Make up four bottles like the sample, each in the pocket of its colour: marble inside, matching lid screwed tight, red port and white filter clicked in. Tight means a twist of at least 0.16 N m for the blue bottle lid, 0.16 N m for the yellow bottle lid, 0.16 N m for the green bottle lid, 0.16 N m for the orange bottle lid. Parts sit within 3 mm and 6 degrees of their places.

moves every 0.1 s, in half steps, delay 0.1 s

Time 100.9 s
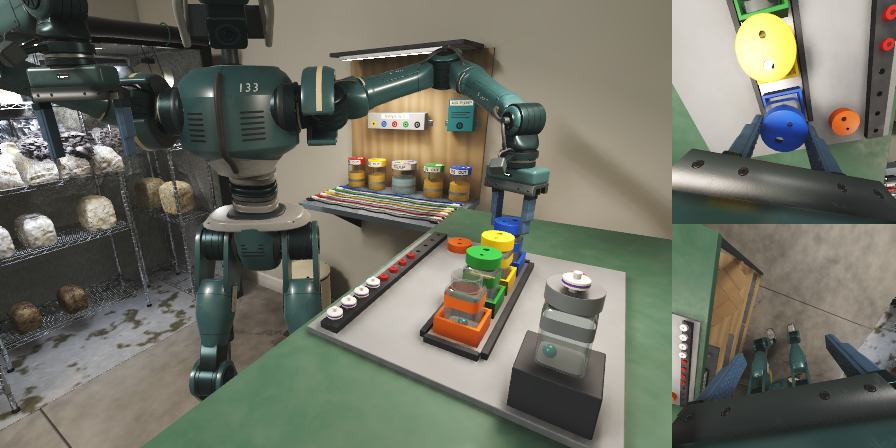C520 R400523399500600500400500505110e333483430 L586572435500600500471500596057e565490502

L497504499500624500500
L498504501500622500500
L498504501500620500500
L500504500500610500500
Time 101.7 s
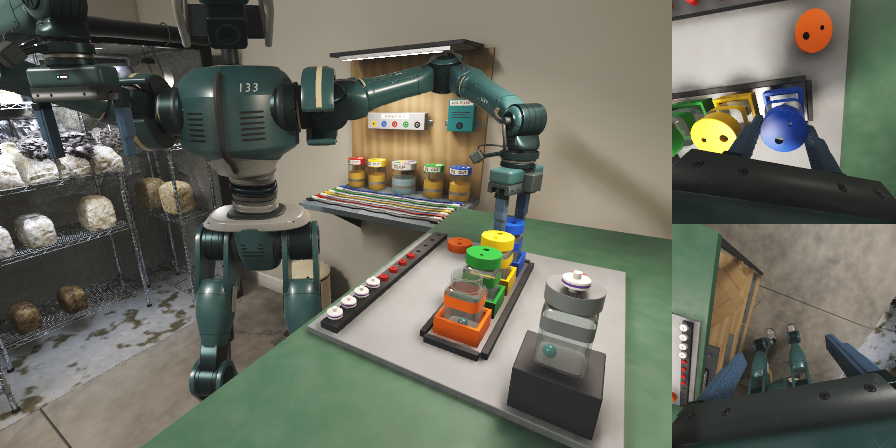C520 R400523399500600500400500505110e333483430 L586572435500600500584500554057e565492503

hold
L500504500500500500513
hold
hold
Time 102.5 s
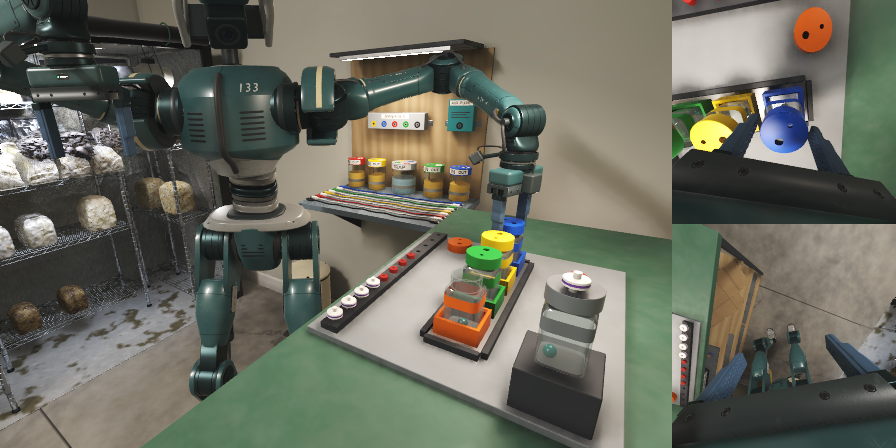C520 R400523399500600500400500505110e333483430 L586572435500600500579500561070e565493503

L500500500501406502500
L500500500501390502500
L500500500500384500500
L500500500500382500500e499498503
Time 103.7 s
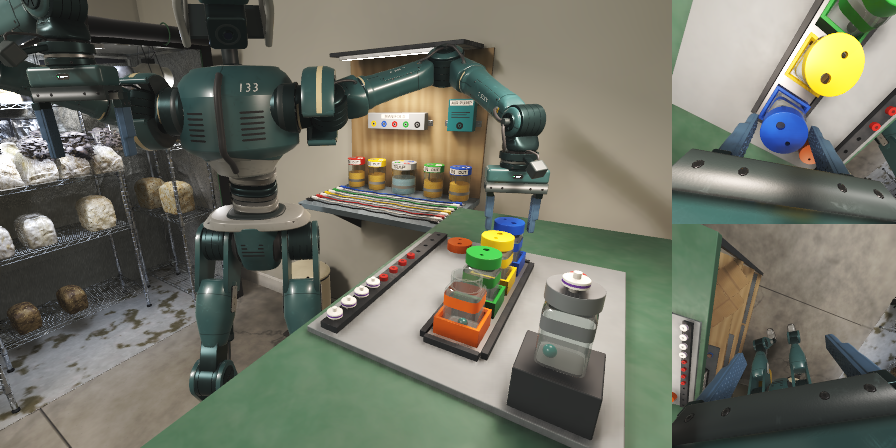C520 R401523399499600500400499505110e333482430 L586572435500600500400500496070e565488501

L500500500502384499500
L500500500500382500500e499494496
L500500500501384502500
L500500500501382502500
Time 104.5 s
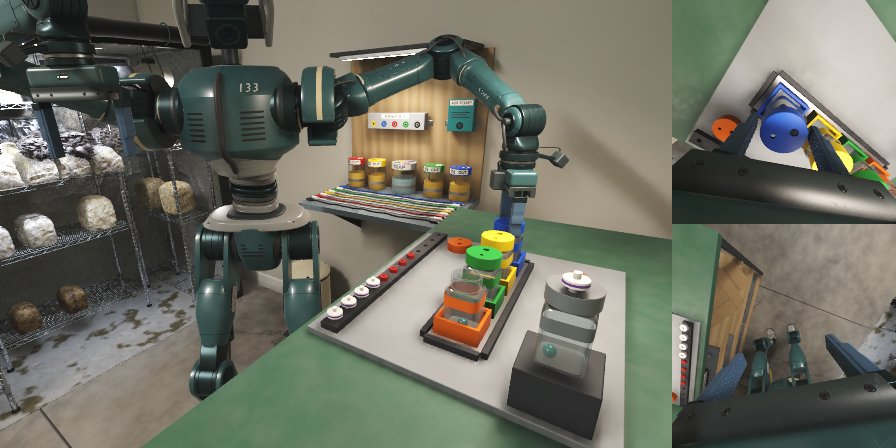C520 R400523399500600500400500505110e333483430 L586572435500600500509500400070e564484498

L500500500501448502500
hold
hold
L500500500500506500500
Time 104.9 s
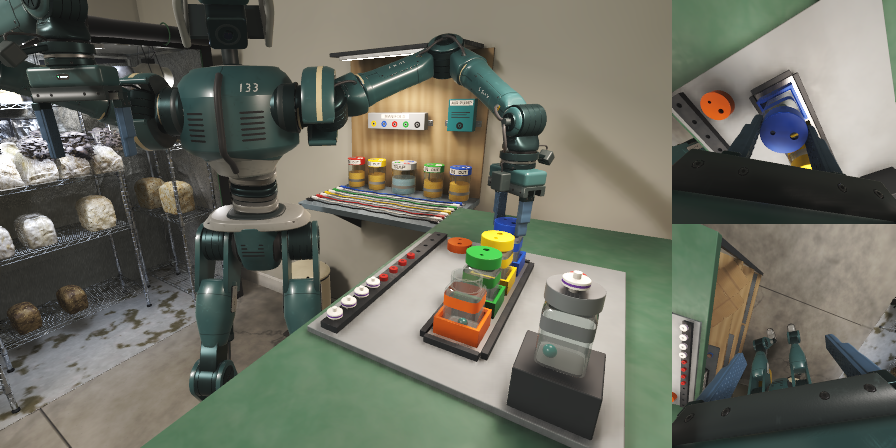C520 R400523399500600500400500505110e333483430 L586572435500600500524500403057e564483498

L500500500500534500500
L500500500499568498500
L500500500499596498500
L500500500499612498500
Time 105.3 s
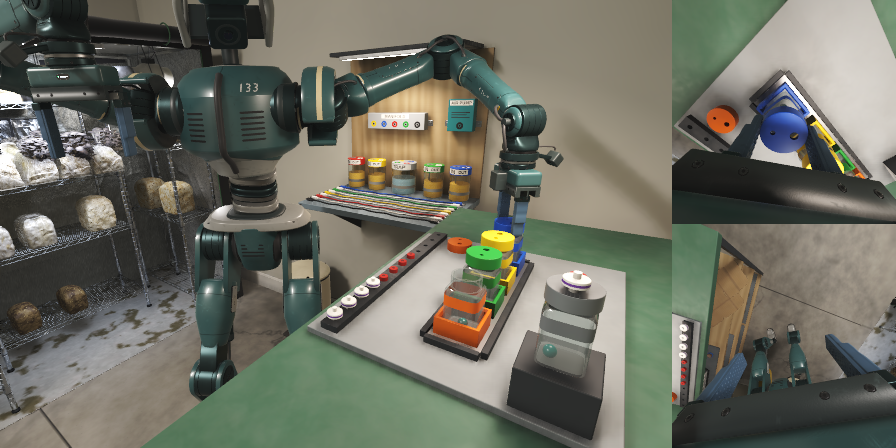C520 R400523399500600500400500505110e333483430 L586572435500600500473500404057e564484499

L499500498499618498500
L499500498497620499500e504518509
L501500497497620499500
L501500497497620499500
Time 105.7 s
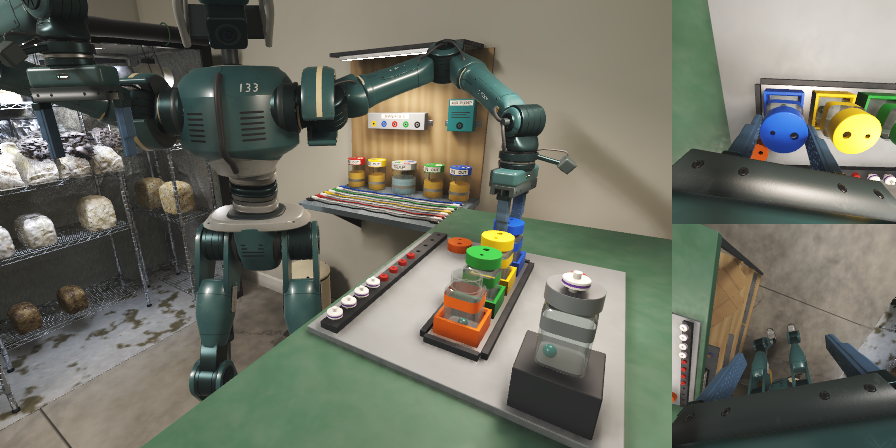C520 R400523399500600500400500505110e333483430 L586573435500600500409500458057e564487500

L500500500499620498500
L500500500499622498500
L500500500499620498500
L502500499497620499500e502514506
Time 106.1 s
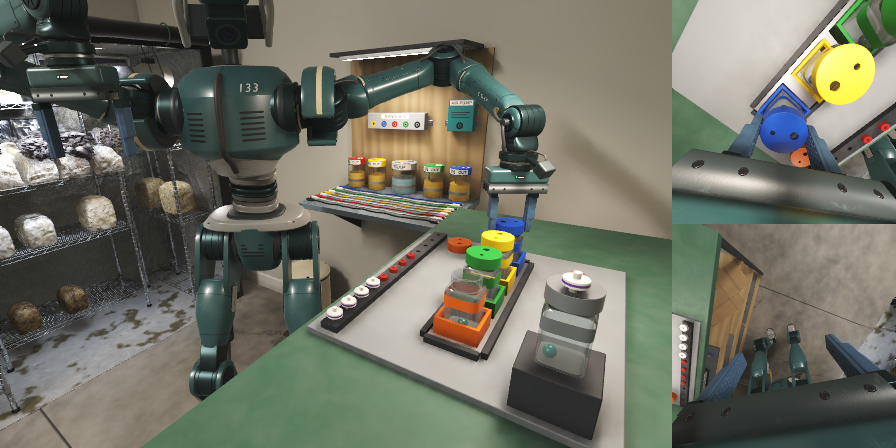C520 R400523399500600500400500505110e333483430 L586573435500600500405500531057e565488501

L502500499498620501500
L499500498499620498500
L499500498499620498500
L499500498497620499500
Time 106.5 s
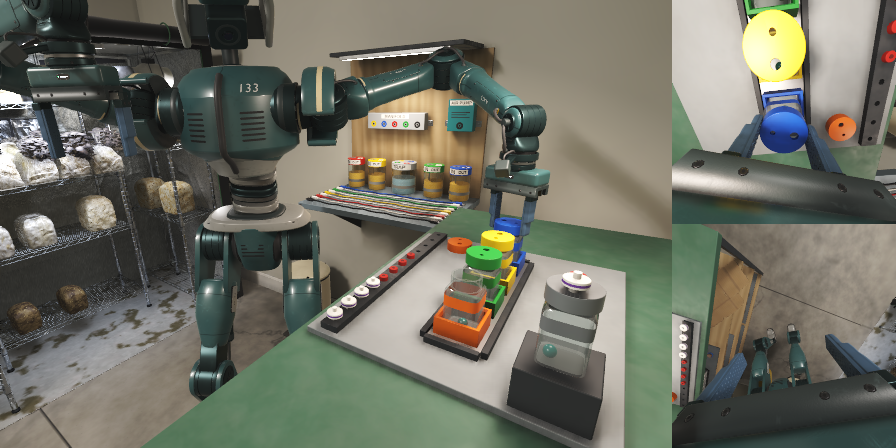C520 R400523399500600500400500505110e333483430 L586573435500600501462499592057e565490502

L499500498498620501500e502512506
L499500498497620499500
L499500498497622499500
L499502498497618499500
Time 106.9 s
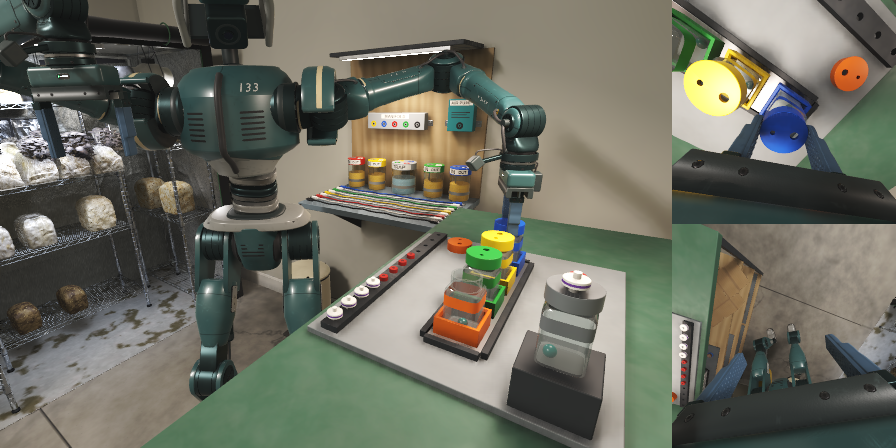C520 R400523399500600500400499505110e333483430 L586573436500600501554499584057e565492503

L500500496498606501500
L499500496498592501500e501512504
L499500498498556501500
L497500499498526501500
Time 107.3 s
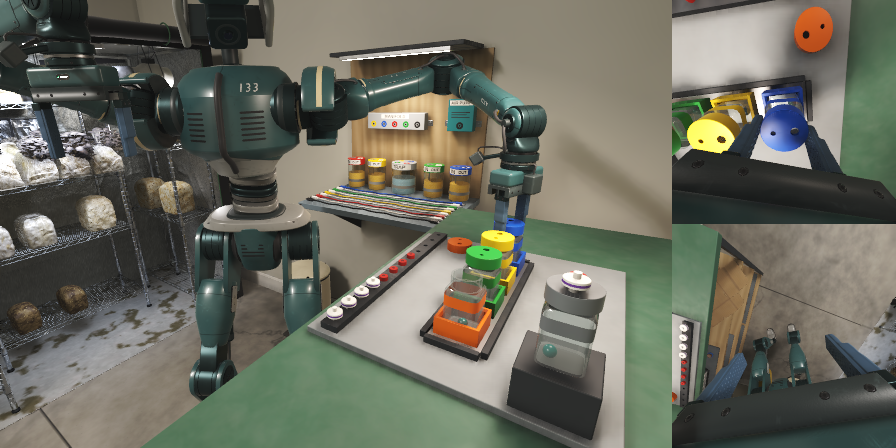C520 R400523399500600500400499505110e333483430 L586573435500600500588500548058e565494503

hold
L498500501500506500500
hold
L498500501500504500513
hold
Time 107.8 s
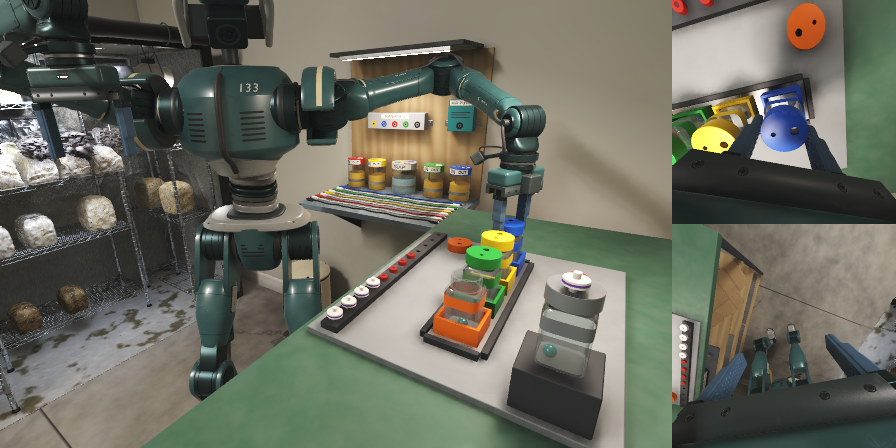C520 R401523399500600500400499505110e333483430 L586573435500600500588500547057e565493503

L500500500
hold
L502498499500502500503
L500482500
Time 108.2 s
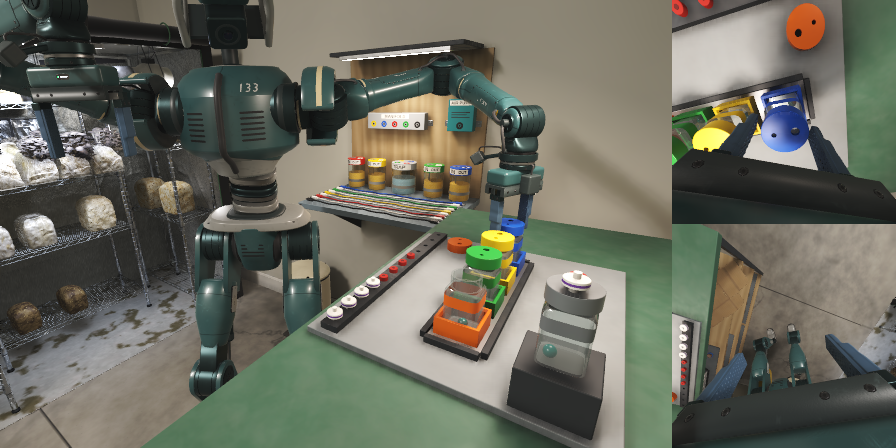C520 R400523399500600500400500505110e333483430 L586573435500600500589500546073e565494503

L499464503500500500500
L494450513500494500500
L488446524500482500500
L483456533500450500500
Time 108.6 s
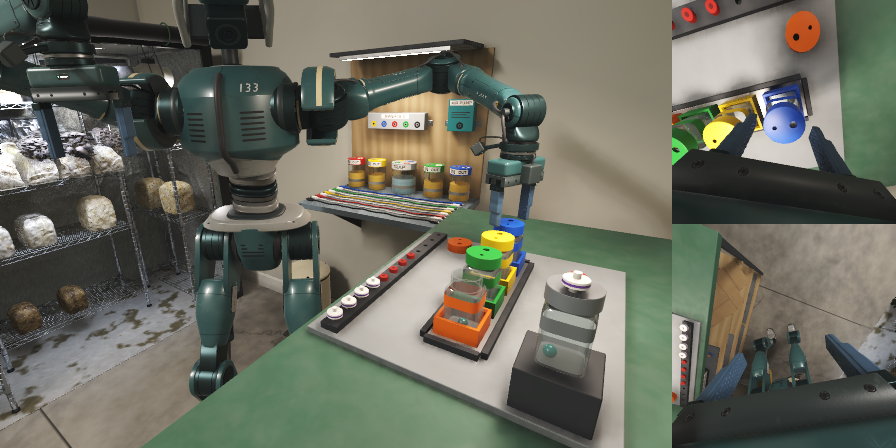C520 R400523399499600500400499505110e333483430 L585564438500600500586500550073e563491507

L480470536501418502500
L477484541501396502500e476474537
L477492546501388502500
L476500548501384502500
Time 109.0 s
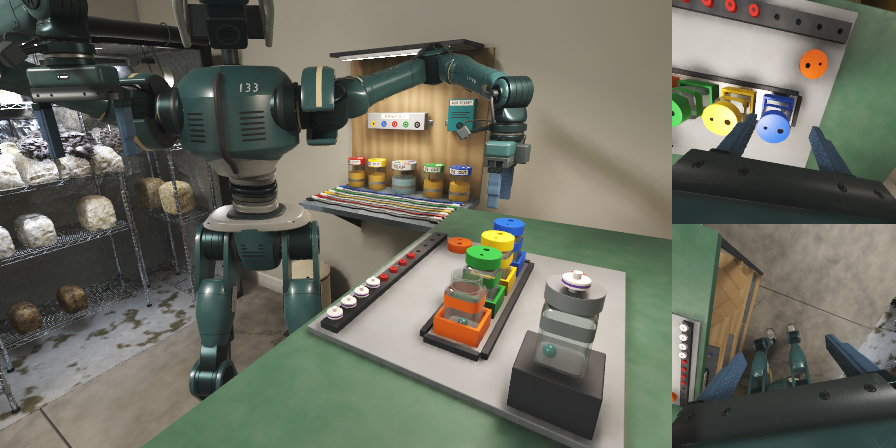C520 R400523399499600500400499505110e333483430 L580559446500600500535500594073e558485515

L476506548501384502500
L475514546501384502500
L477520546501384502500e471472524
L480528542500382500500e476476516
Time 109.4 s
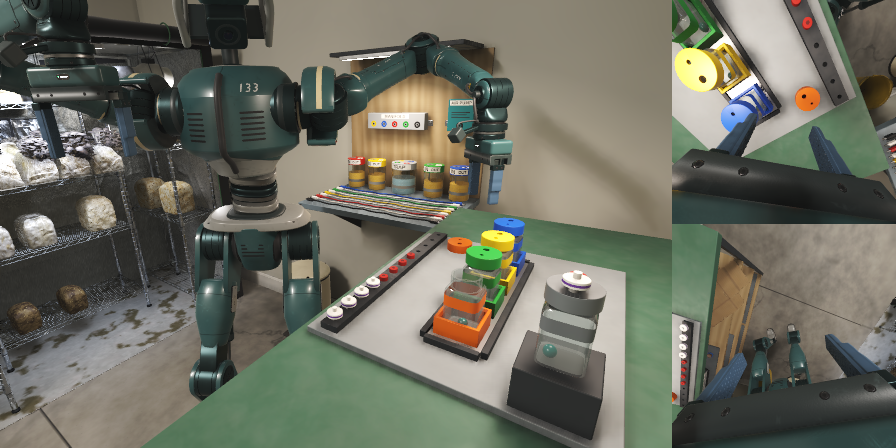C520 R400523399500600500400499505110e333483430 L576561455500600500464500593073e552478521

L482534537500382500500
L484540530501384502500
L486546525501384502500
L490550519501382502500e505486479
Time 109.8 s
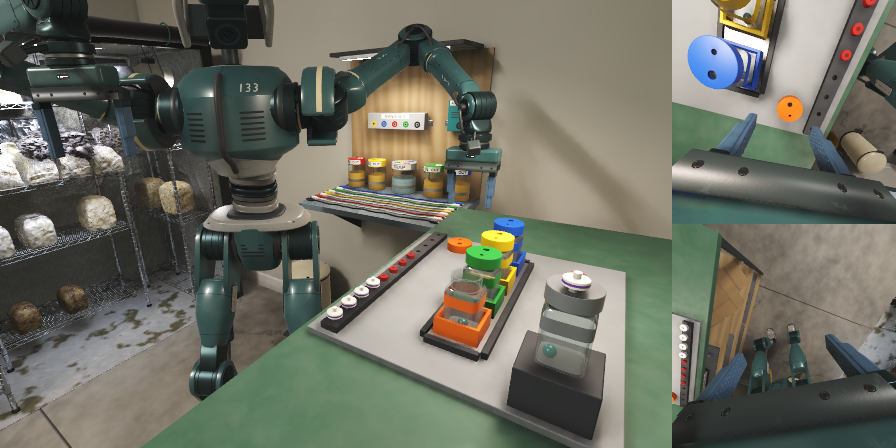C520 R400523399500600500400500505110e333483430 L572570463500600500403500525073e549472520

L494552513500382500500e511492474
L497552508500382500500
L497554503501384502500
L500552500501390502500
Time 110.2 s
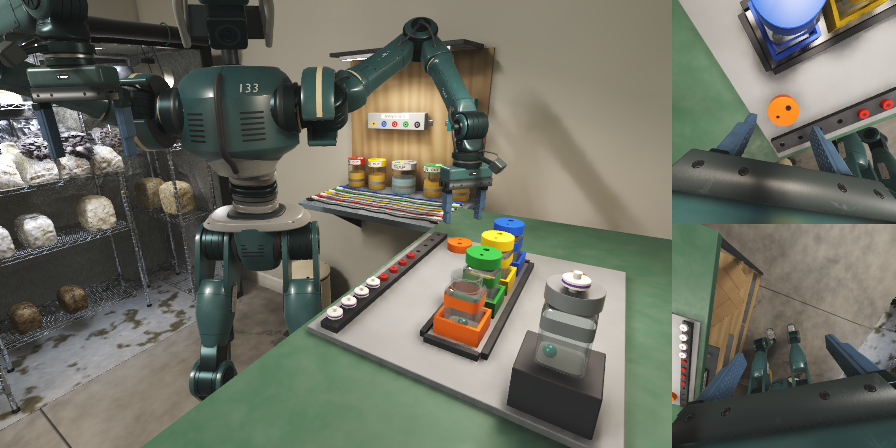C520 R400523399500600500400500505110e333483430 L571581465500600500416500445073e553471513

L500546500500398500500e522508463
L500534500500420500500
L500524500500444500500
L500514500500470500500
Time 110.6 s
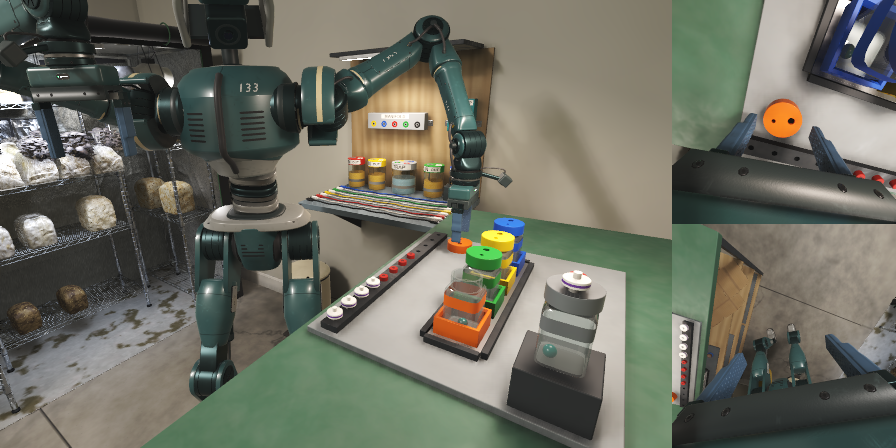C520 R400523399500600500400500505110e333483430 L571589465500600500461500408073e557473506

hold
hold
hold
L501514502
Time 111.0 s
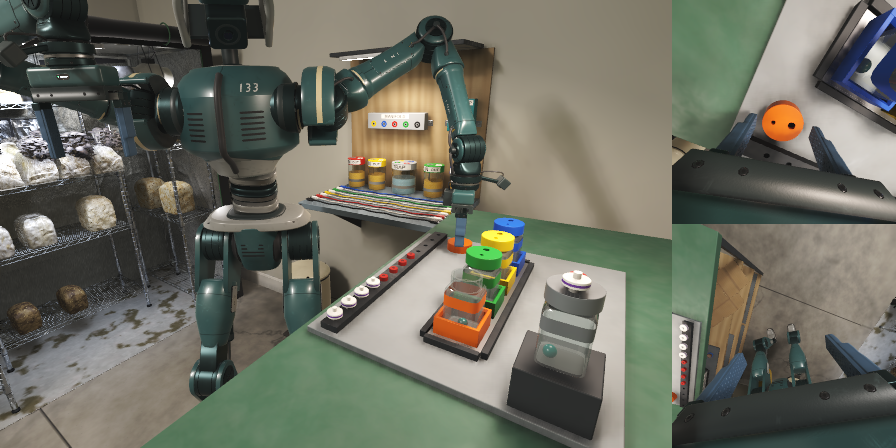C520 R400523399500600500400500505110e333483430 L571589465500600500465500406073e557473505

L501526502
L501528502
L501520502
L498510501
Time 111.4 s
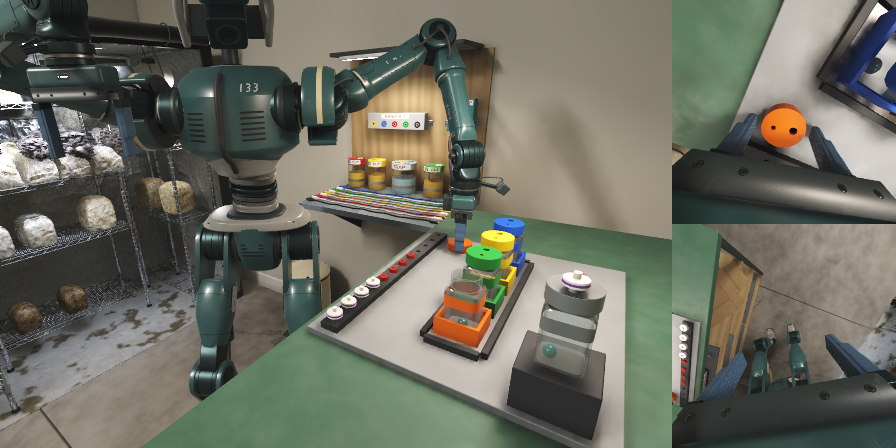C520 R400523399500600500400500505110e333483430 L571594465500600500465500406073e559476503

L500504500500500500478
hold
hold
hold
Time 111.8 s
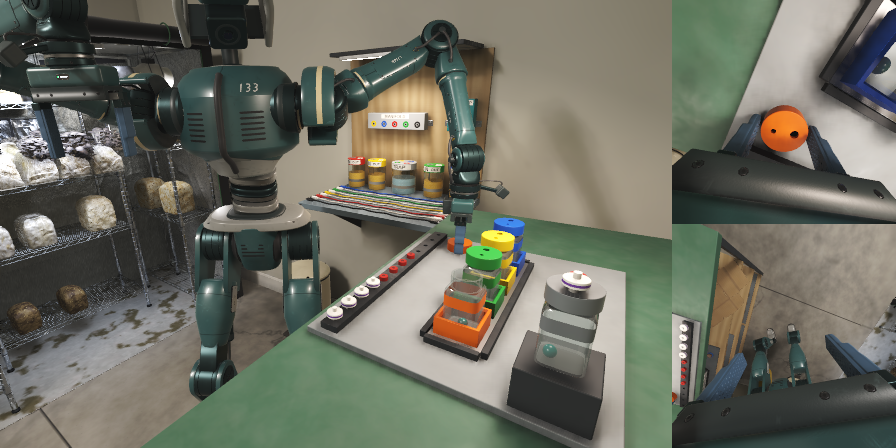C520 R400523399500600500400500505110e333483430 L571595465500600500465500406058e559476503

L500498500
L498482501500502500500
L499462496
L495436483500506500500
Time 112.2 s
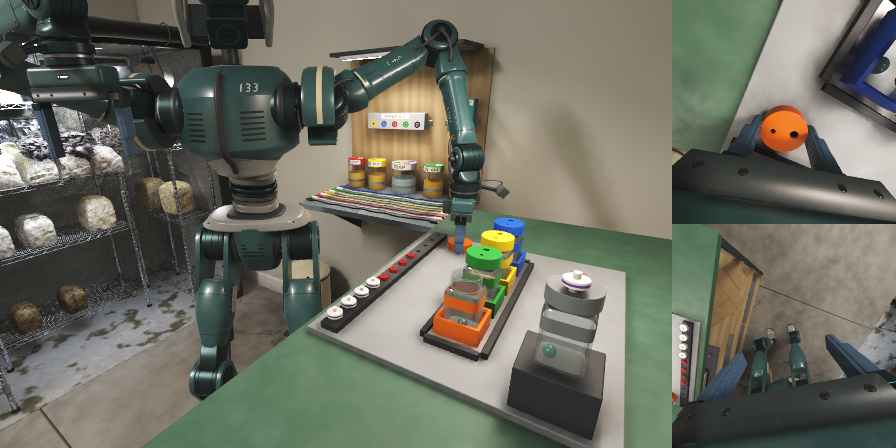C520 R401523399499600500400499505110e333483430 L571591465500600500464500407057e558474504

L489420466500508500500
L481420441500510500500e484482513
L477430419500510500500
L475442403501510502500
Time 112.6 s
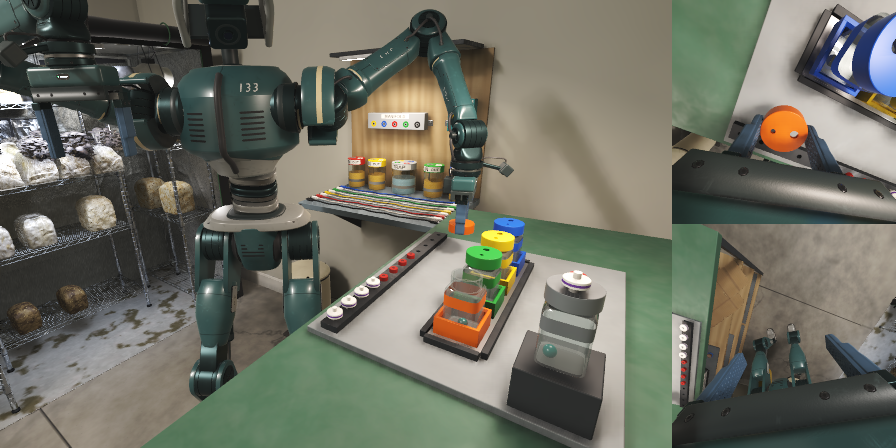C520 R400523399499600500400499505110e333483430 L568575453501600500458500409057e554469507

L472452397501510502500
L470458391500510500500
L468464390500510500500
L470468389498510501500
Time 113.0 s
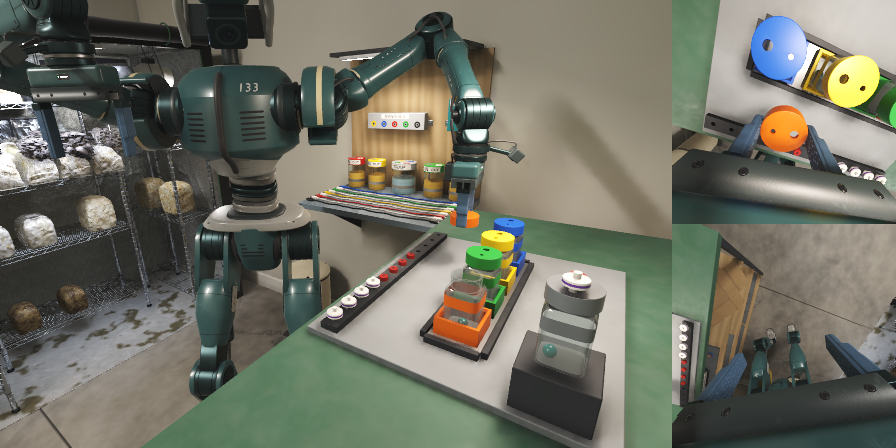C520 R400523399499600500400499505110e333483430 L562566431500600501452501412057e560474496

L470472389498508501500
L472478395497508499500
L472484401497510499500e534606433
L476488417497510499500e528632440
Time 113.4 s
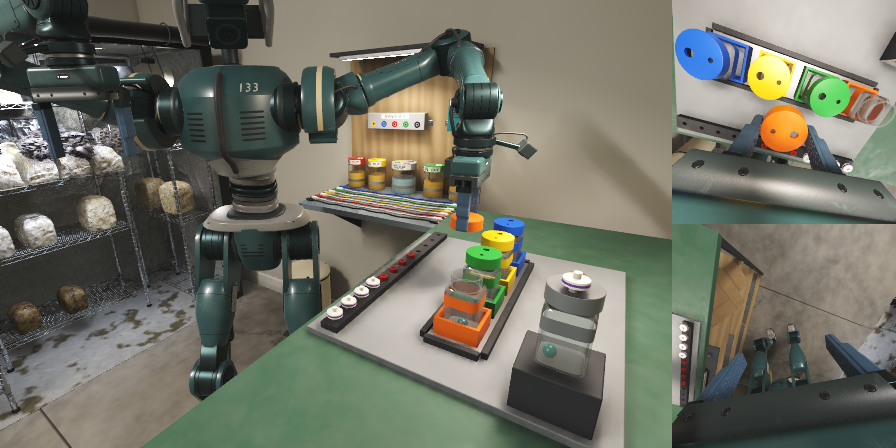C520 R400523399499600500400499505110e333483430 L556562412500600501447501415057e567491482

L485494439
L491498456
L491498461500502500500e483646445
L488498459
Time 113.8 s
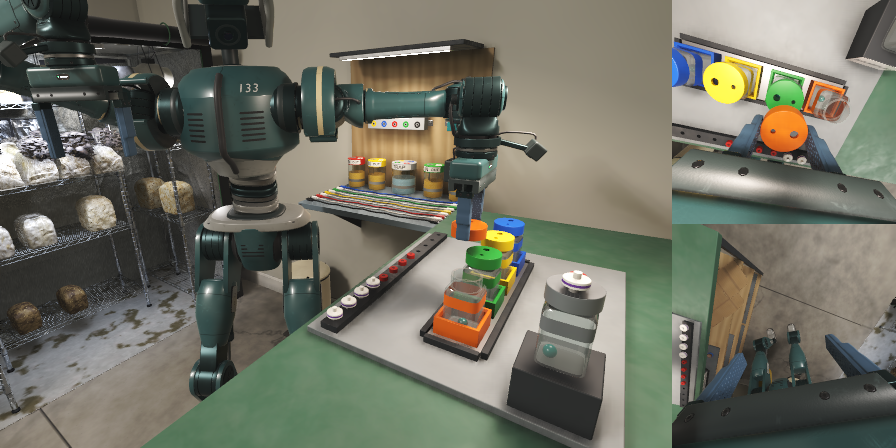C520 R400523399500600500400500505110e333483430 L553561400500600500444500417057e568522470

L486500458500504500500
L481506441500506500500e474534435
L476516421500508500500e469520422
L479524429499508498500e476506439
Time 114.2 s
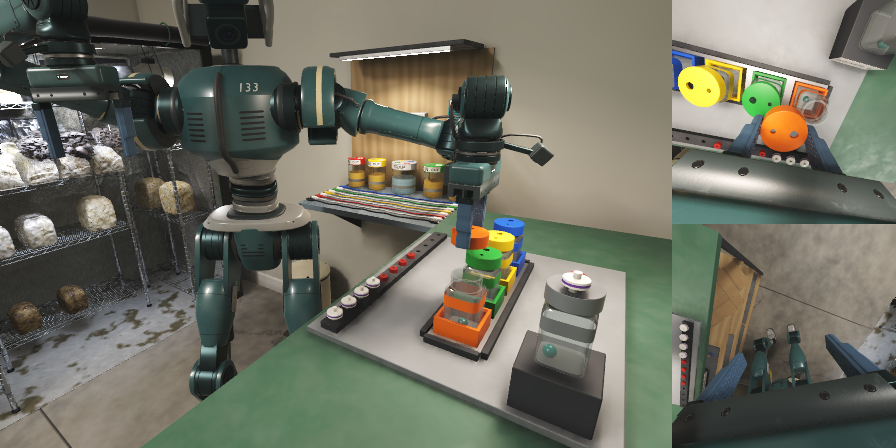C520 R400523399499600500400499505110e333483430 L550562389499600501441500419057e562530456

L487530456e488498470
L495522483e497498493
L498510494498502501500e502494499
L500502500e501500504
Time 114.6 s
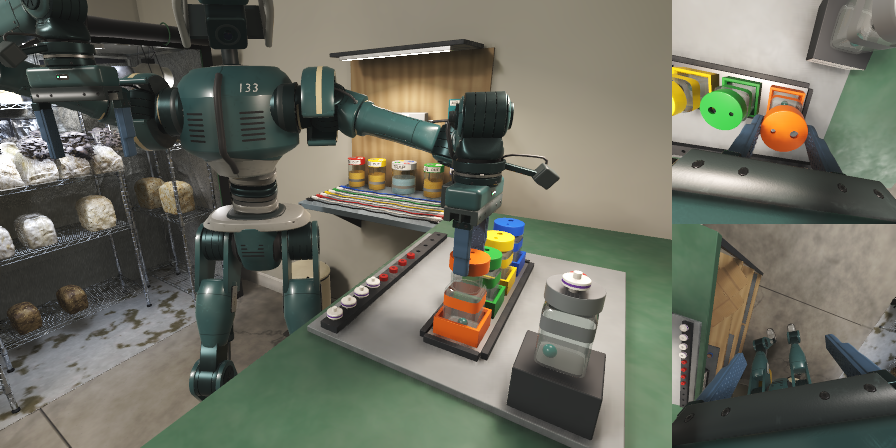C520 R401523399499600500400499505110e333483430 L547567381500600500439500421057e560530452

Le501500502
hold
L500500500
hold
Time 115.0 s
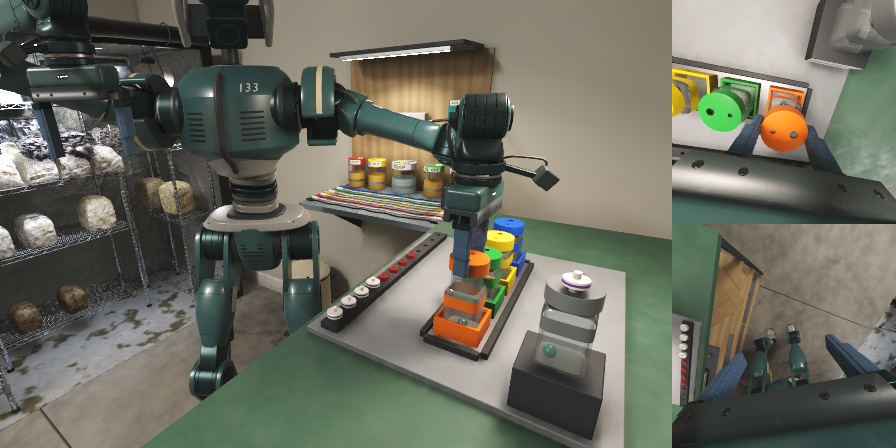C520 R400523399500600500400499505110e333483430 L547567381500600500438500421057e560530452

L498506501
L497514503
L499518503
L500516500
L500510500
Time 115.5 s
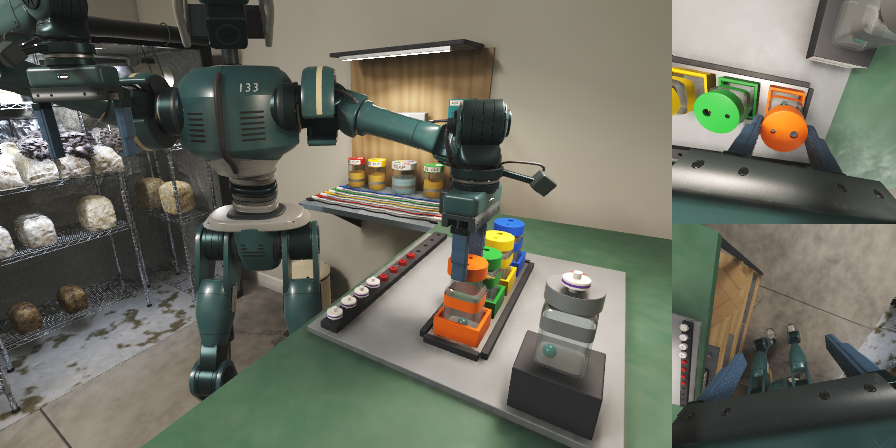C520 R400523399500600500400500505110e333483430 L547569381500600500438500421057e561531453

hold
L500500500
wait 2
L500506500
L500512500500502500500
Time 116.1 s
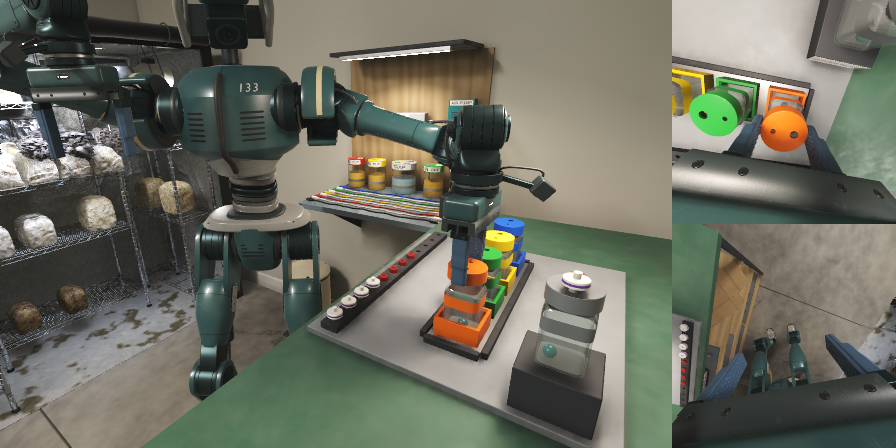C520 R400523399500600500400500505110e333483430 L547570381500600500438500421057e561531453

L500512500500528500500
L500506500500560500500
L500504500499592498500
L502504499499610498500
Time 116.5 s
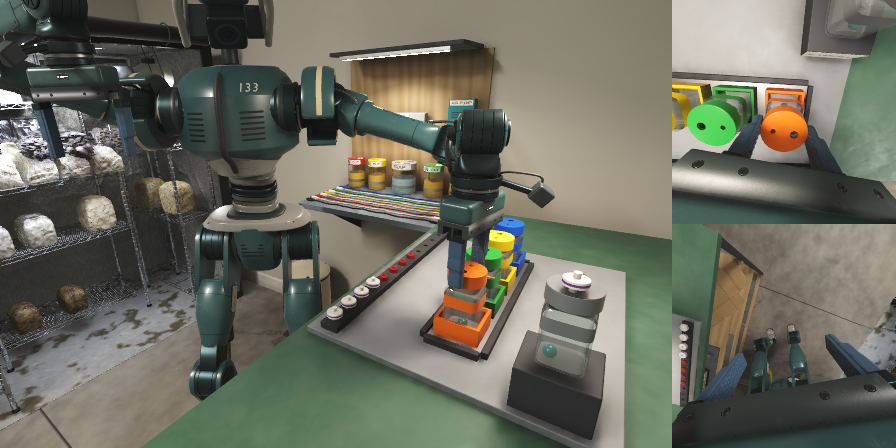C520 R400523399500600500400500505110e333483430 L547572381500600500419500441057e561530453

L502504499499620498500
L501504502499620498500
L501504502499622498500
L500504500499622498500
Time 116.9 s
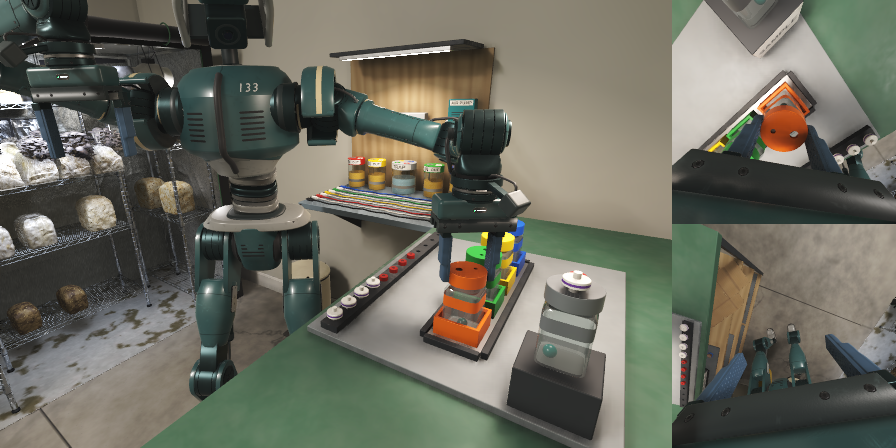C520 R400523399500600500400500505110e333483430 L547572381500600500405500531057e561529453

L502504499499622498500
L502504499499620498500
L502504499497622499500
L502504499497622499500
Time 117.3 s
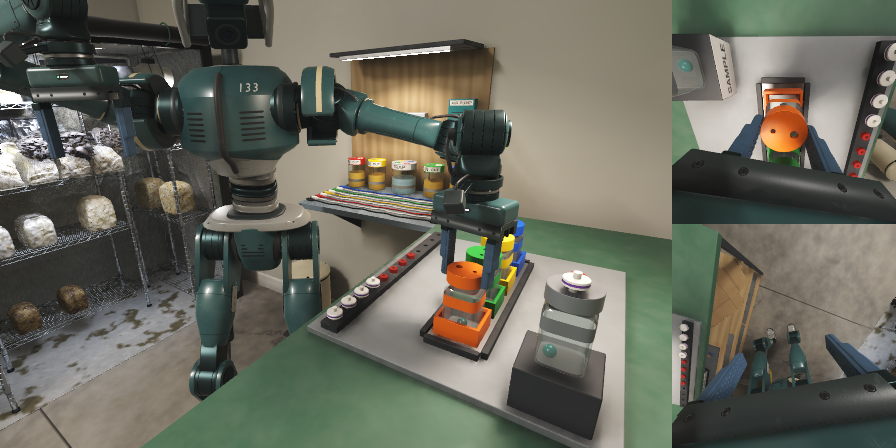C520 R400523399500600500400500505110e333483430 L547572381500600501452499588057e562527453

L500504500497622499500
L500504500497620497500
L500504500497622499500
L499504498499622498500
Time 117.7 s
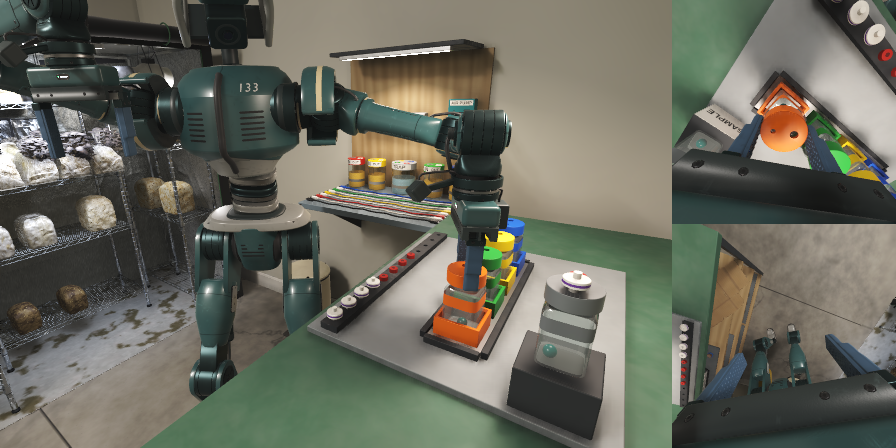C520 R400523399500600500400500505110e333483430 L547572381500600500535500594057e562526454

L499504498499622498500
L500504500499620498500
L500504500498612501500
L500504500498596501500
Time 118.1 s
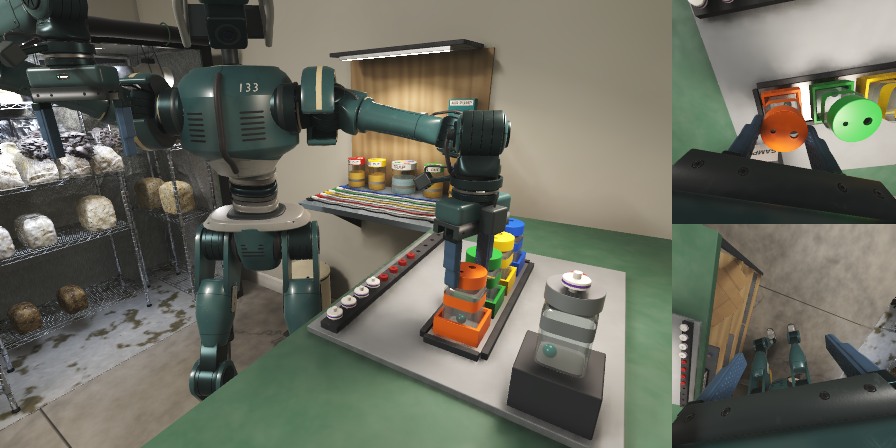C520 R400523399500600500400500505110e333483430 L547572381500600500593500536057e562525454

L498504501500562500500
L498504501500528500500
hold
hold
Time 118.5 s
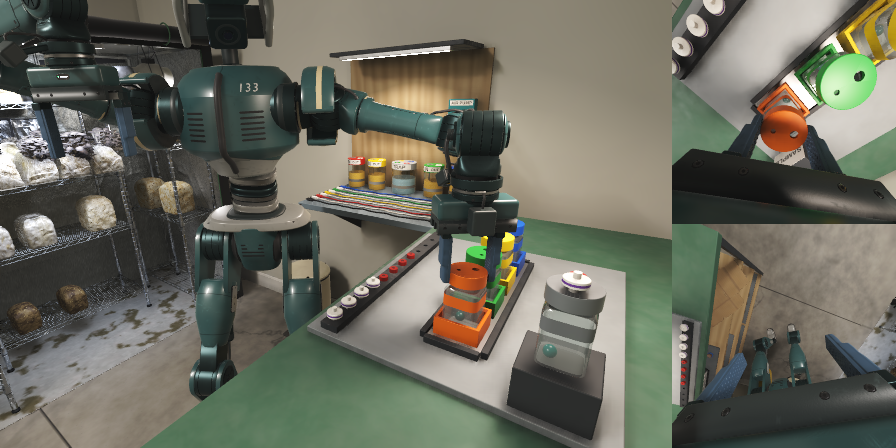C520 R400523399500600500400500505110e333483430 L547572381500600500600500499057e562525454

L498504501500500500513
hold
hold
hold
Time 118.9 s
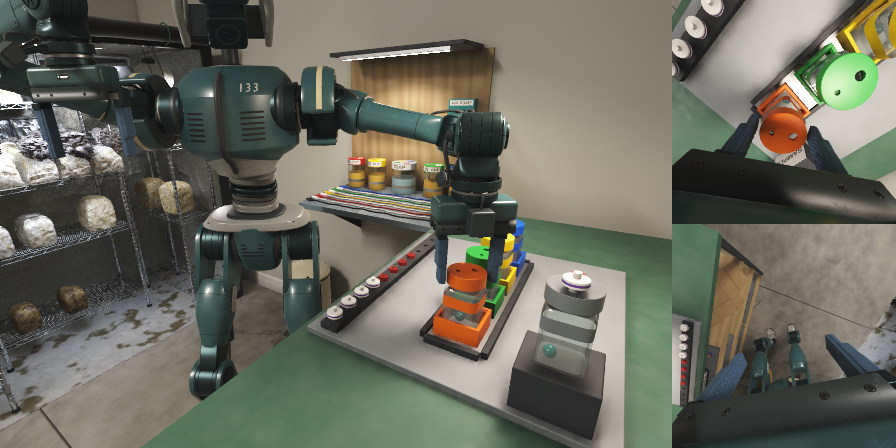C520 R400523399500600500400500505110e333483430 L547573381500600500600500499070e562525454

L500500500500498500500
L502500499501472502500
L500500500501438502500
L500500500500410500500
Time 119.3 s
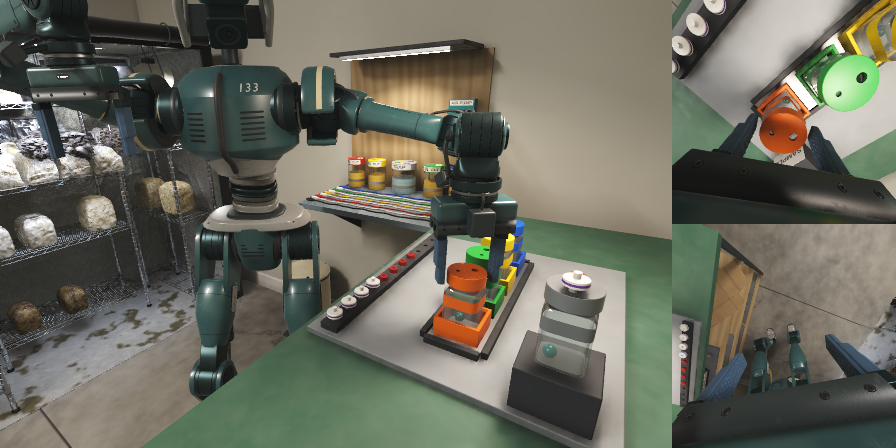C520 R400523399500600500400500505110e333483430 L547573381500600500598500520070e562525454

L500500500500392500500
L500500500501382502500
L500500500501380502500
L500500500501380502500
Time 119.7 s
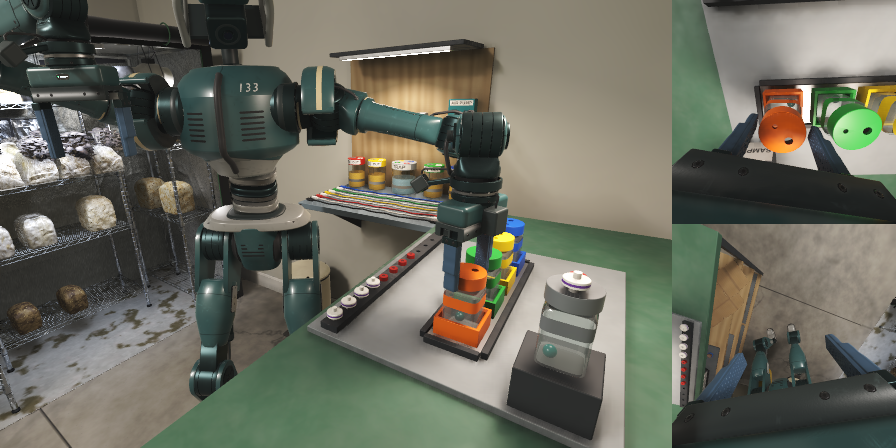C520 R400523399500600500400500505110e333483430 L547573381500600500562500579070e562526454

L500500500500380500500
L500500500500380500500
L500500500501380502500
L500500500501380502500
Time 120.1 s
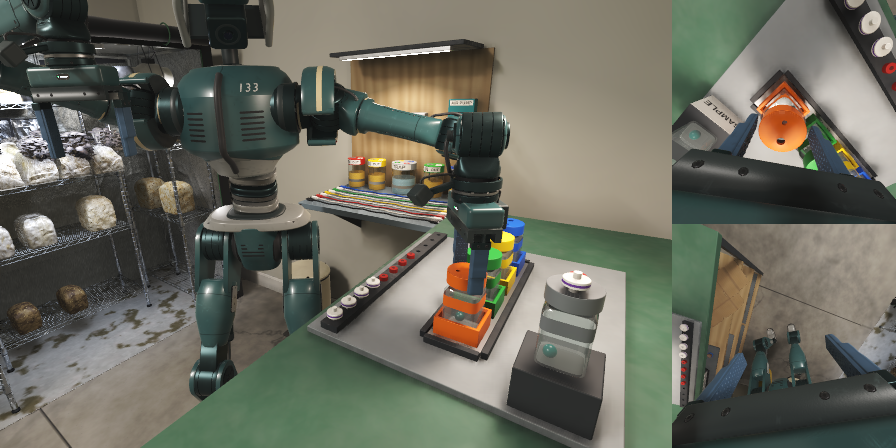C520 R400523399500600500400500505110e333483430 L547573381500600500471500596070e562527454

L499500498501380502500
L500500500500382500500
L500500500500380500500
L500500500500380500500
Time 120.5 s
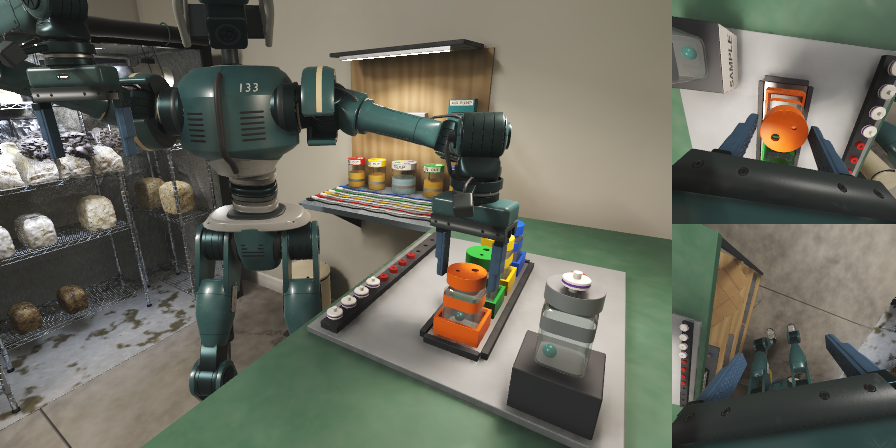C520 R400523399500600500400500505110e333483430 L547573381500600500413500550070e562528453

L500500500501380502500
L500500500501380502500
L500500500501380502500
L500500500500380500500e496514500
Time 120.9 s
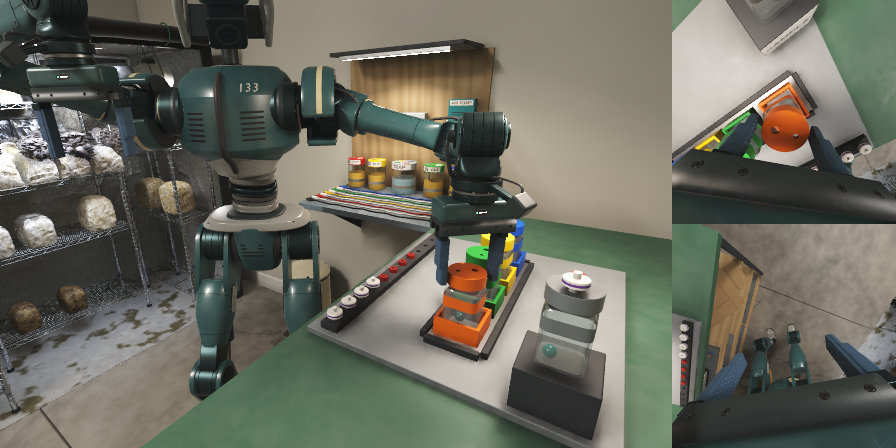C520 R400523399500600500400500505110e333483430 L547572381500600500406500466070e561530453

L500500500500382500500
L500500500501382502500
L500500500501380502500
L500500500501378502500
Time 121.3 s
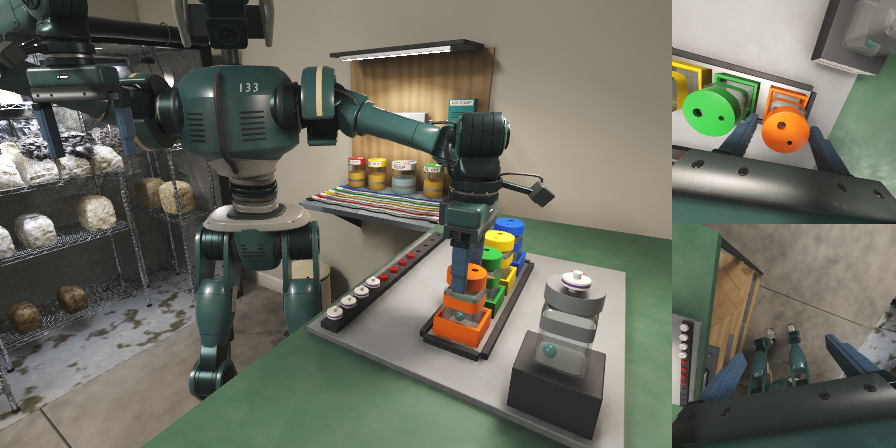C520 R400523399500600500400500505110e333483430 L547572381500600500463500407070e560532453

L500502500501380502500
L500500500501380502500
L500500500501380502500
L500500500500392500500
